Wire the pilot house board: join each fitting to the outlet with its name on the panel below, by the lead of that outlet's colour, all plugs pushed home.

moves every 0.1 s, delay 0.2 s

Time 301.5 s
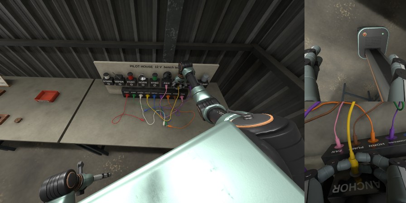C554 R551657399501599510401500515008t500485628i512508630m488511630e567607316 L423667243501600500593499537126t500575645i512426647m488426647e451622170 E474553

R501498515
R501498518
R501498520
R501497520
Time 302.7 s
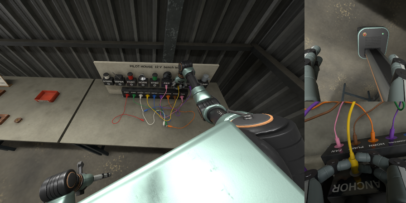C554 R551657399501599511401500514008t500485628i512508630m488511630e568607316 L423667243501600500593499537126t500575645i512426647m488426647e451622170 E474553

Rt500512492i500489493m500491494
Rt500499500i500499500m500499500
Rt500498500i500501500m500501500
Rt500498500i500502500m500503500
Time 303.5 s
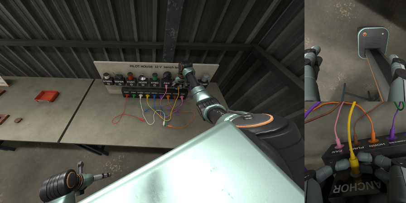C554 R551657399501599510401500516015t500481628i512512631m488513630e567607316 L423667243501600500593499537126t500575645i512426647m488426647e451622170 E474553

Rt500501500i500503500m500511501
hold
R497497502501499500500m500509501
R497498501502495500500m500508502
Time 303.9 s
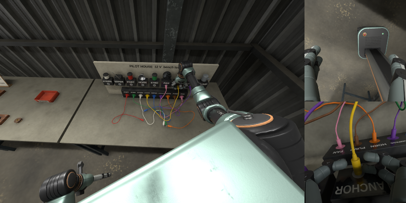C554 R551657399502599510401500516026t500478629i512522630m488519629e567607316 L423667243501600500593499537126t500575645i512426647m488426647e450622170 E474553

R499498499502493500500
R501499497503492499500
R502499496502493499500m500500501
R501498496501496500500m500495500
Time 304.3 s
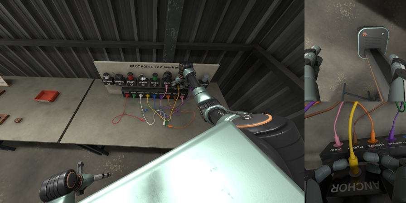C554 R551657399501599513400500508029t500478629i512521631m488527631e569607314 L423667242501600500593499537126t500575645i512426647m488426647e451622169 E474553

Rm500494499
Rm500495499
Rt500503500i500495500m500494499
Rm500495500
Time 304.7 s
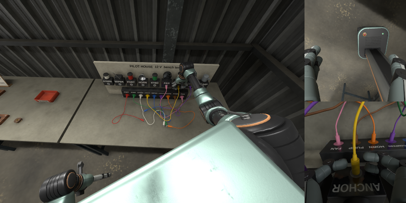C554 R551657398500599515400500503027t500478629i512521631m488523631e571608313 L423667242501600500593499537126t500575645i512426647m488426647e451622169 E474553

Rt500503500i500495500m500495500
Rt500503500i500495500m500495500
Rt500503500i500495500m500495500
Rt500503500i500495500m500495500
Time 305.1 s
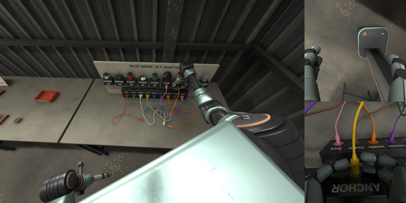C554 R551657398500599514400500503019t500481629i512516631m488517631e571608313 L423667242501600500593499537126t500575645i512426647m488426647e451622169 E474553

R500499499t500503500i500495500m500495500
Rt500504500i500495500m500500499
Rt500499500i500499500m500499500
Rt500509494i500493495m500491495
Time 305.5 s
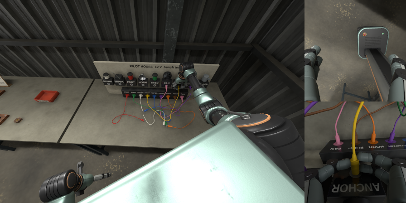C554 R551657398500599514400500503011t500484630i512511631m488513631e571608313 L423667242501600500593499537126t500575645i512426647m488426647e451622169 E474553

Rt500518487i500486490m500483490
Rt500519486i500485489m500483489
Rt500518488i500484491m500482490
Rt500519487i500483490m500481489
hold
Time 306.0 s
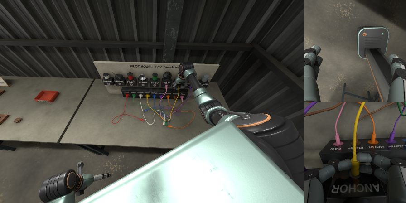C554 R551657398500599514400500503007t500487628i512509629m488512630e571608313 L423667242501600500593499537126t500575645i512426647m488426647e451622169 E474553

Rt500521486i500482489m500480488
Rt500521485
R501499501i500481488
R501499505501499500500
R501498508t500522484i500480487m500478487
R501498511t500523483i500479486m500477486
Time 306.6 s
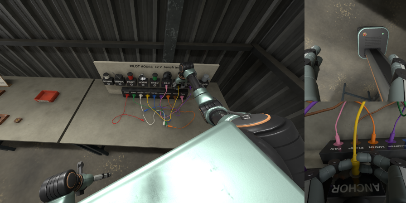C554 R551657398500599514400500503006t500487628i512509630m488512630e571608313 L423667242501600500593499537126t500575645i512426647m488426647e451622169 E474553

R501498512
hold
R501500509
R501500505
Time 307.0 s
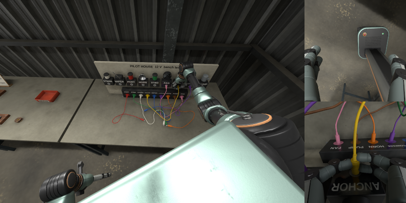C554 R552657401500599515400500502006t500488628i512509630m488512631e569608316 L423667243501600501593498537126t500575645i512426647m488426647e451622171 E474553

R501501502
R500501500
R500501500
hold
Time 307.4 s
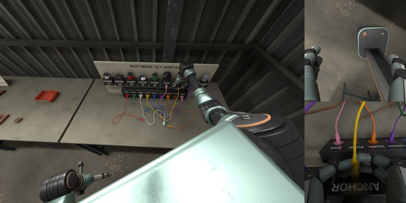C554 R551657399500599515400500502006t500487628i512509630m488512631e570608314 L423667243501600500593499537126t500575645i512426647m488426647e451622170 E474553

hold
Rt500520485i500482488m500480487
Rt500510494i500493495m500491494
Rt500496501i500507500m500504499
Rt500490503i500512501m500509500
R500500500t500489503i500513501m500509500
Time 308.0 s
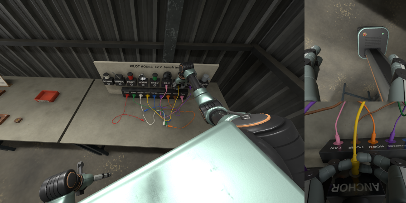C554 R551657399500599515400500502007t500487628i512510630m488512631e571608313 L423667243501600500593499537126t500575645i512426647m488426647e451622170 E474553

Rt500493501m500507500
Rt500498499i500503500m500503500
Rt500501499m500501500
R500491493i500499500m500499500
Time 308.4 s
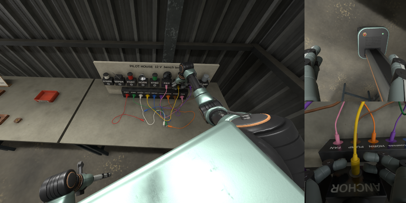C554 R551657398500599515400500502028t500477630i512522631m488521631e571608313 L423667242501600500593499537126t500575645i512426647m488426647e451622169 E474553

R499479485500502500500
R498472474500510500500i500499500
R496474461499524500500
R493484454498535501500
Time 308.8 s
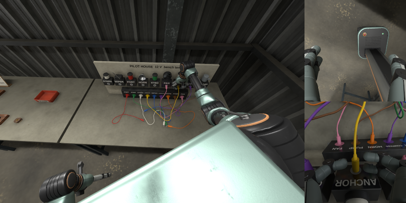C554 R551652394501599515400500505027t500478630i512522631m488521630e573609311 L423667242501600500593499537126t500575645i512426647m488426647e451622169 E474553

R491496455498541501500
R490506459498543501500
R491511462498544502500
R492513465499544502500
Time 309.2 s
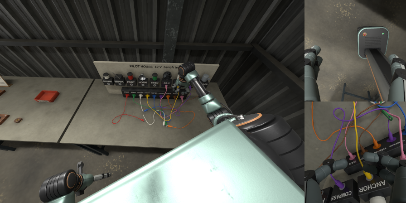C554 R549647377507599512416500554026t500478630i512521631m488521630e580612304 L423667242501600500593499537126t500575645i512426647m488426647e451622169 E474553

R493514465500545503500
R493514466501543504500
R493514466501544504500
R493515464500545503500
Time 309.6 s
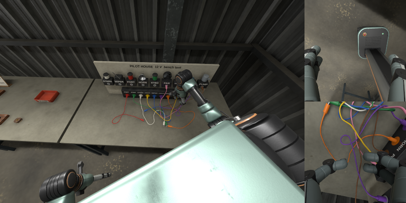C554 R546653362509599506465498594026t500478630i512521631m488521630e581617295 L423667242501600500593499537126t500575645i512426647m488426647e451622169 E474553

R493515465499543502500
R492516462498543502500
R491517460498542501500
R491517461499536500500
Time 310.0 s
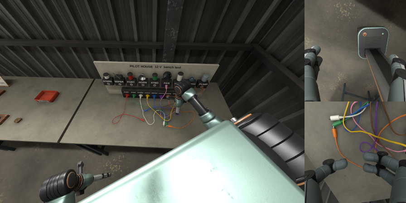C554 R543660347507600501529497596026t500478630i512521631m488521630e583620285 L423667242501600500593499537126t500575645i512426647m488426647e451622169 E474553

R493514466500528500500
R495509476500518501500
R498504489
hold
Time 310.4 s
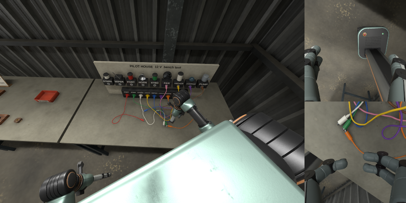C554 R540667332506600496569499572026t500478630i512521631m488521630e583624273 L423667242501600500593499537126t500575645i512426647m488426647e451622170 E474553

R500500500500500500500
hold
hold
hold
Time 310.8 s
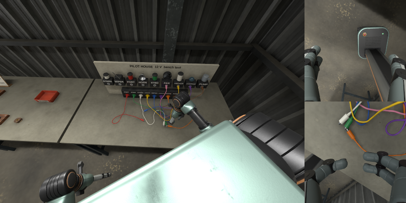C554 R539667330505600496572499569026t500478630i512521631m488521630e583624270 L423667242501600500593499537126t500575645i512426647m488426647e451622169 E474553

hold
R500499500
hold
hold
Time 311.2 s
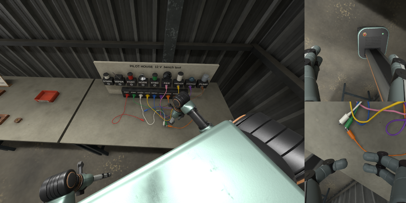C554 R539667330505600496572499569026t500478630i512521631m488521630e583624270 L423667242501600500593499537126t500575645i512426647m488426647e451622170 E474553

hold
B502501504
B507503516
B513507533
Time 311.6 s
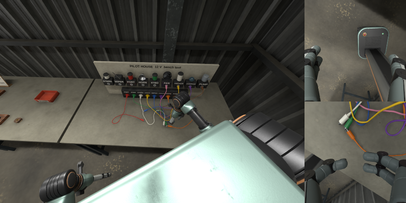C554 R539667330505600496572499569026t500478630i512521631m488521630e583624270 L423667242501600500593499537126t500575645i512426647m488426647e451622169 E474553

B519511549
B524514560
B526516566
B526516567
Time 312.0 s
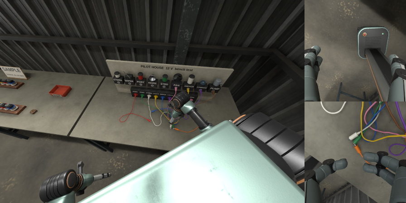C554 R538667331505600496572499569026t500478630i512521631m488521630e584624268 L422667243501600500593499537126t500575645i512426647m488426647e450622170 E474553

R500499499 B525515563
B520512552
B514509538
B508505522
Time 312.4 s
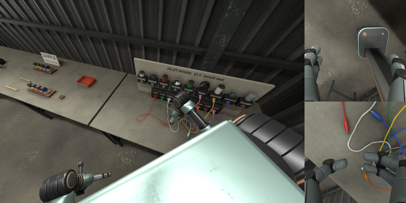C554 R540667330505600496572499569026t500478630i512521631m488521630e586624267 L423667242502600500593498537126t500575645i512426647m488426647e452622169 E474553

hold
hold
hold
hold
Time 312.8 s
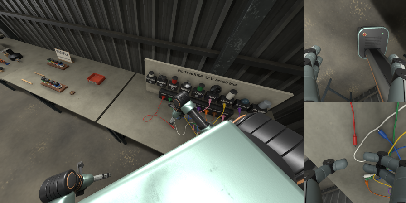C554 R540667330505600496572499569026t500478630i512521631m488521630e584624270 L424667242502600500593498537126t500575645i512426647m488426647e452622169 E474553

hold
hold
hold
hold
